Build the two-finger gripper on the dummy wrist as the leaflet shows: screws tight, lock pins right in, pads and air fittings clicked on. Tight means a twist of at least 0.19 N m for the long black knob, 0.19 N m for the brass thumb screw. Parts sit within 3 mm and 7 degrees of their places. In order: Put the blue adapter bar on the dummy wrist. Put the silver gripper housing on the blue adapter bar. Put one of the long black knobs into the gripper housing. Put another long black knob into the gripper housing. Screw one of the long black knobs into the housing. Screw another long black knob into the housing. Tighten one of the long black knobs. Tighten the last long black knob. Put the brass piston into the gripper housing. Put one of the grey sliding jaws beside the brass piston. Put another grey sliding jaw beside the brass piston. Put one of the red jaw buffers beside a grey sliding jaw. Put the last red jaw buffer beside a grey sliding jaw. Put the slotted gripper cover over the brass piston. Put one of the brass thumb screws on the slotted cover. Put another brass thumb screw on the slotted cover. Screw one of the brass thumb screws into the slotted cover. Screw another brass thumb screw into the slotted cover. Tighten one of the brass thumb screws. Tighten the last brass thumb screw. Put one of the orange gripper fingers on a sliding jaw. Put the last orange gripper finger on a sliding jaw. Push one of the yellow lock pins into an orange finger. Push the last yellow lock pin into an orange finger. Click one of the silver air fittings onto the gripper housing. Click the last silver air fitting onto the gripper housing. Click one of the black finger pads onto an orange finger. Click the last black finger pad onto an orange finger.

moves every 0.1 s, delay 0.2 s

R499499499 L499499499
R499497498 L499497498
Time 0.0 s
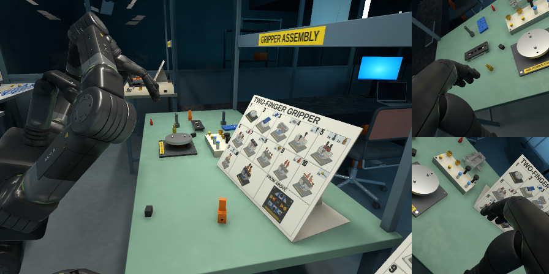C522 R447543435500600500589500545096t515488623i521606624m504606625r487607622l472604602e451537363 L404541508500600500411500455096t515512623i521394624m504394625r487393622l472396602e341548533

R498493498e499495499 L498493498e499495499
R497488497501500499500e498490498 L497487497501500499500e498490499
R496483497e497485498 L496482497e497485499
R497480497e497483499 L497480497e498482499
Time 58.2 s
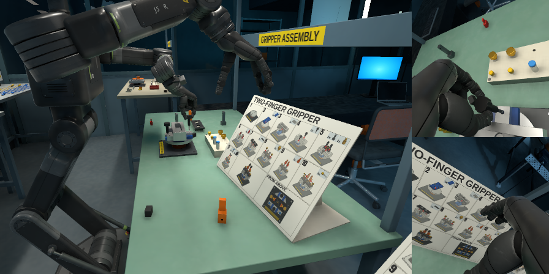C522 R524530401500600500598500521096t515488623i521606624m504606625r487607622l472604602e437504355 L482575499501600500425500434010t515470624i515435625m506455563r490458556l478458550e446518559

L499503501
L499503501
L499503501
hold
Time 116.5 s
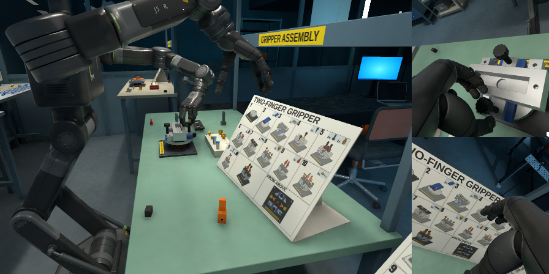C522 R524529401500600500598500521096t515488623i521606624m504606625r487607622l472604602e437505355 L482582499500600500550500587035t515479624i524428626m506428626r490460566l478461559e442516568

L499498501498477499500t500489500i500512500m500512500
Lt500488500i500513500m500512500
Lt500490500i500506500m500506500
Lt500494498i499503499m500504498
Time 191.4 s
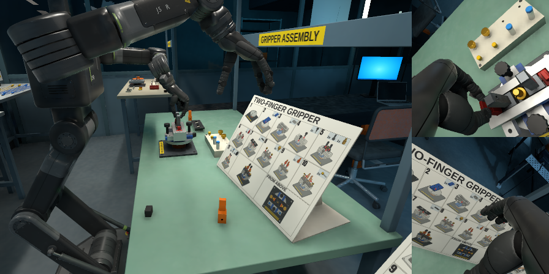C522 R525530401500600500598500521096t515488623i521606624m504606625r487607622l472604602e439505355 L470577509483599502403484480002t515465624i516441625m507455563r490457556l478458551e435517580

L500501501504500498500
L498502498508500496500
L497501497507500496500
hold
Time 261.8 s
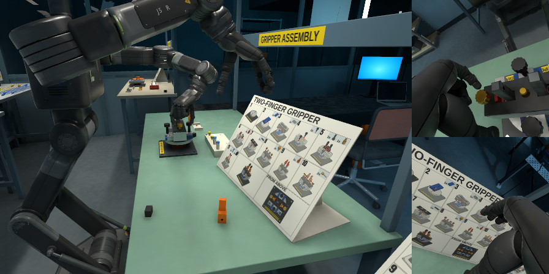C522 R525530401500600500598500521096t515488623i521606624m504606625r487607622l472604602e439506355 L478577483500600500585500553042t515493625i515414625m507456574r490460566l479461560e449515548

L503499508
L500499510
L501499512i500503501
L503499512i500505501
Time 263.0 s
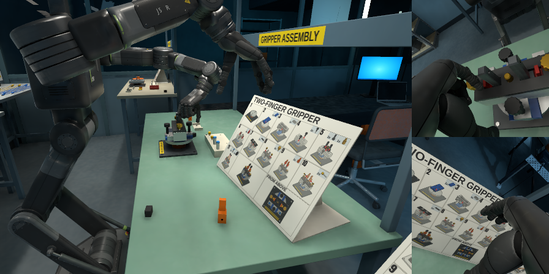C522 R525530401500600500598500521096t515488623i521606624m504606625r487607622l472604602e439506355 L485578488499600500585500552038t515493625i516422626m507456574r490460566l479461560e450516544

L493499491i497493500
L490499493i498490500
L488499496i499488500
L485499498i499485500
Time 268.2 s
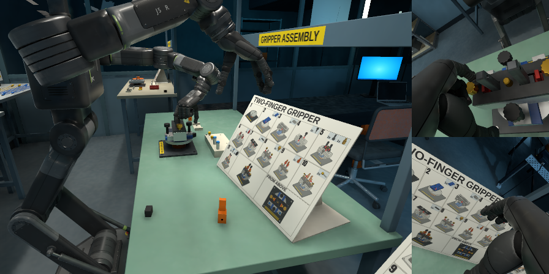C522 R525529401500600500598500521096t515488623i521606624m504606625r487607622l472604602e439506355 L482578489499600500585501552045t515493625i519408625m507456574r490460566l479461560e449516547

L506499485i496509500
L500500484i495502500
L494500488i496496500
L490499492i496492500
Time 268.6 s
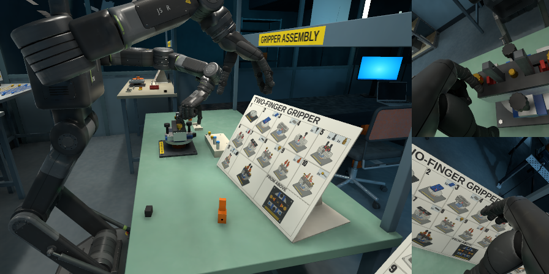C522 R525530401500600500598500521096t515488623i521606624m504606625r487607622l472604602e439506355 L485578486499600500585501552037t515493625i517425625m507456574r490460566l479461560e450517543

L487499496i497489500
L486499500i498486500e499495507
L485500504i498484500e499496509
L484499507500501500500i499482499
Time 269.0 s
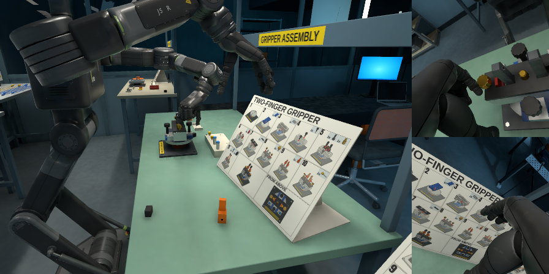C522 R525530401500600500598500521096t515488623i521606624m504606625r487607622l472604602e439506355 L484578483500600500585500553036t515493625i514426625m507456574r490460566l479461560e450517543

L487499508i500487499
L495498505i502495499
Li502504501
Li502507501
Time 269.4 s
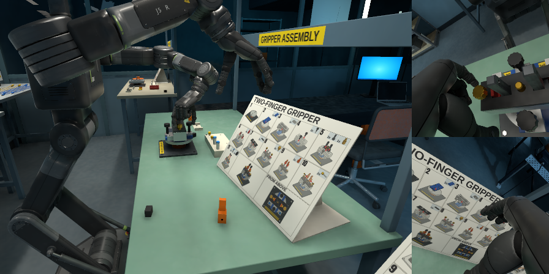C522 R524529401500600500598500521096t515488623i521606624m504606625r487607622l472604602e439506355 L479578484501600500585500553046t515493625i513407625m507456574r490460566l479461560e449515548

hold
Li501504500
L498499502i500505500
L498499506
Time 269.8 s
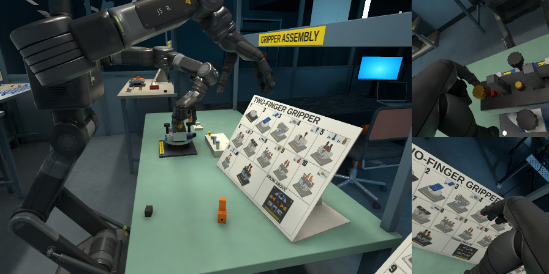C522 R525530401500600500598500521096t515488623i521606624m504606625r487607622l472604602e439506355 L479578484500600500585500553044t515493624i515410625m507456574r490460566l479461560e449516547

L499499510i500505500
L501499512
L503499512i501507501
L506499510i501509501
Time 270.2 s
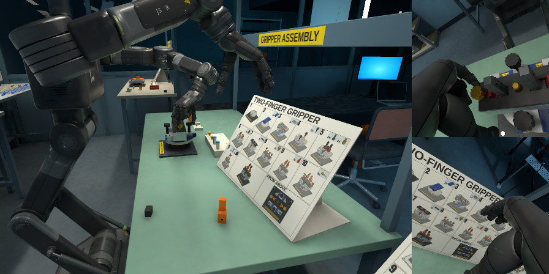C522 R525530401500600500598500521096t515488623i521606624m504606625r487607622l472604602e439506355 L479578486500600500585500553045t515493624i514410625m507456574r490460566l479461560e449516549

L509499507
L511499502i500511500
L511499497i499511500
L510499493i498509500
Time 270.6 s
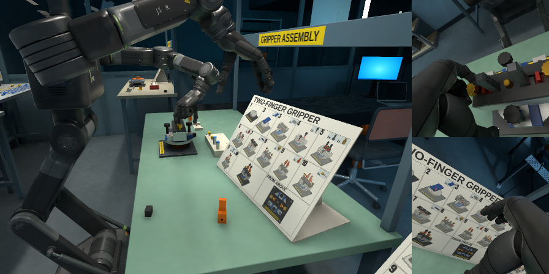C522 R525529401500600500598500521096t515488623i521606624m504606625r487607622l472604602e439506355 L482578489500600500585500552044t515493625i518412626m507456574r490460566l479461560e449516549

L508499489
L502500487i497500500
L498500488i497496500
L493499490i497493500
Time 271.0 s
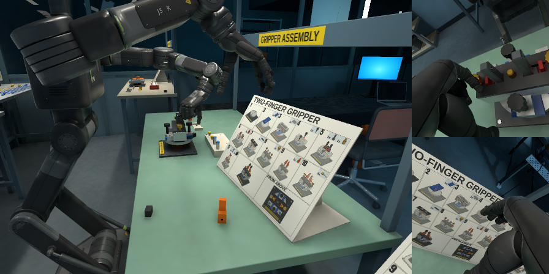C522 R525530401500600500598500521096t515488623i521606624m504606625r487607622l472604602e439506355 L485578487500600500585500553038t515493625i517423626m507456574r490460566l479461560e450517545

L490499492i497489500
L487499495i498487500
L486500499i499484500e499497506
L485500504i500483499
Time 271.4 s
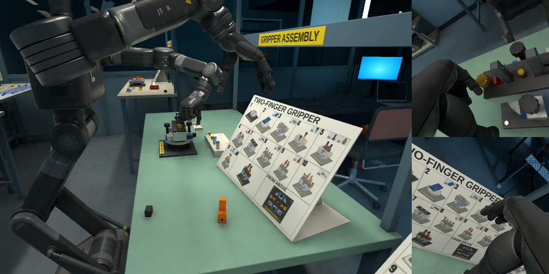C522 R525530401500600500598500521096t515488623i521606624m504606625r487607622l472604602e439506355 L484578483500600500585500553037t515493625i514424625m507456574r490460566l479461560e450517543

L486500508i501486499
L491499511i502494499
L496499511i502503500
L500499510i501507501
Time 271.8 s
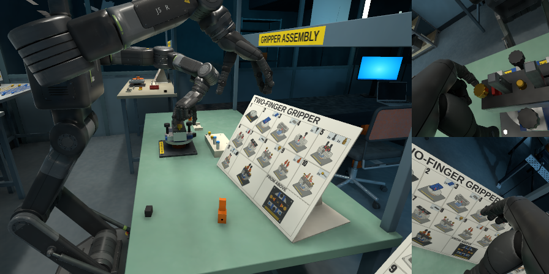C522 R525529401500600500598500521096t515488623i521606624m504606625r487607622l472604602e439506355 L479579484500600500585500553046t515493625i514407625m507456574r490460566l479461560e450516547

L503499509
L506499508i500506501
L508499507i500508501
L510500503i500510501
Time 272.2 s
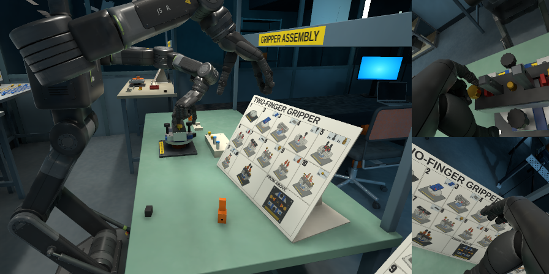C522 R525530401500600500598500521096t515488623i521606624m504606625r487607622l472604602e439506355 L480579488500600500585500553046t515493624i515407625m507456574r490460566l479461560e449516550

L511500499i499512501
L511500494i498513500
L510499490i496514500
L506500486i495513499
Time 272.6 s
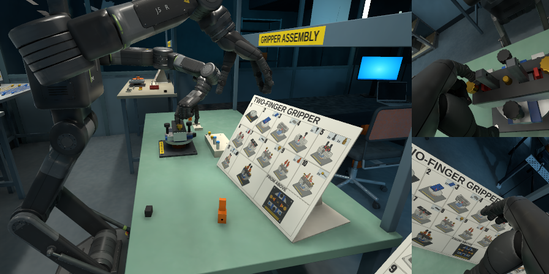C522 R525529402500600500598500521096t515488623i521606624m504606625r487607622l472604602e439506355 L482579489499600500585500552045t515493625i519408626m507456574r490460566l479461560e449517548

L503500483i493511499
L500500482i491511499
L498500482i489508499e501496496
L495500483i488506499
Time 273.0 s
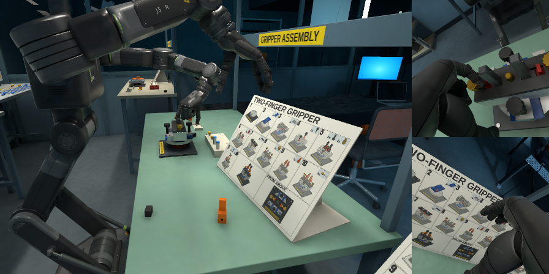C522 R525529402500600500598500521096t515488623i521606624m504606625r487607622l472604602e439506355 L483579488499600501586501550041t515493625i523416626m507456574r490460566l479461560e450517543

L494500484i488502499
L493501487i487498499
L494501490i487493499
L496501490i487489499
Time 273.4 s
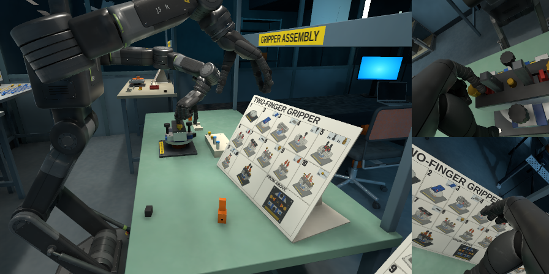C522 R525529402500600500598500521096t515488623i521606624m504606625r487607622l472604602e439506355 L480578487499600501587500550036t515493625i520428625m507456574r490460566l479461560e450516545

Li488485499
L500500487i487482498
Li487479498
Li487476497
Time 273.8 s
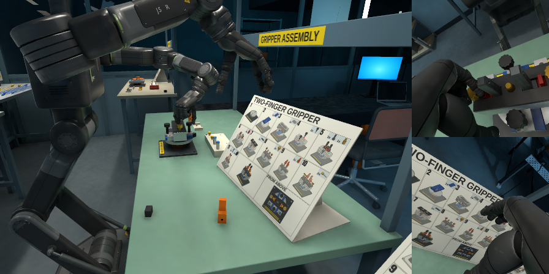C522 R525529402500600500598500521096t515488623i521606624m504606625r487607622l472604602e439506355 L479579488499600501586500551035t515493625i516429625m507456574r490460566l479461560e449516547

Li487474497
Li486472496
Li486470495
Li486468494
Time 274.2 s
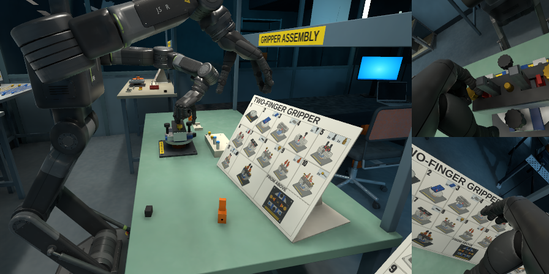C522 R525529402500600500598500521096t515488623i521606624m504606625r487607622l472604602e439506355 L479579488499600501586500551036t515493625i515426625m507456574r490460566l479461560e449516548

Li486468494
Li496495498
Li503515504
Li504519504
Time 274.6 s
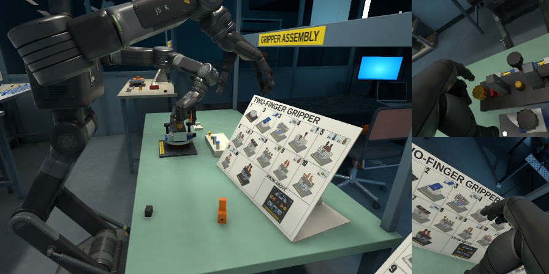C522 R525530400500600500598500521096t515488623i521606624m504606625r487607622l472604602e438506355 L480579483500600500585500552053t515493625i510393621m507456574r490460566l479461560e450516546

L496498504i504515503
L494498499
L494494497
L496489498i501502500
